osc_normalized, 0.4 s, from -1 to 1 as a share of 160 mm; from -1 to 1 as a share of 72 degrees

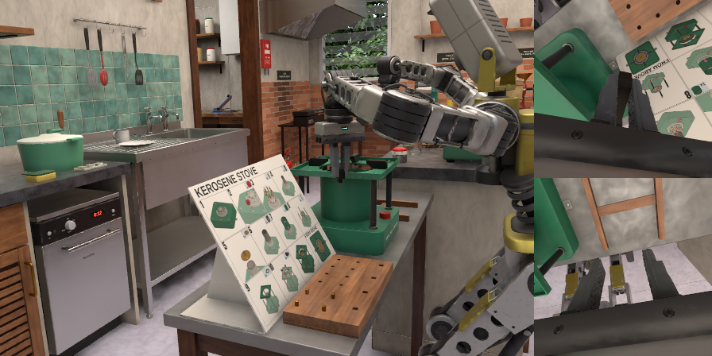R 356 -211 1042, 0 0 -100, 2 -100 0, 45. L 371 265 993, 0 0 -100, 70 72 0, 13. Base. Camera 35 1324 1207, 44 -87 -20, -90 -44 -4

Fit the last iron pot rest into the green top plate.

[0.000, 0.000, 0.000, 0.000, 0.000, 0.000, 0.19, 0.097, -0.219, 0.106, -0.003, -0.002, -0.231, 1.00, 0.000, 0.000, 0.000]
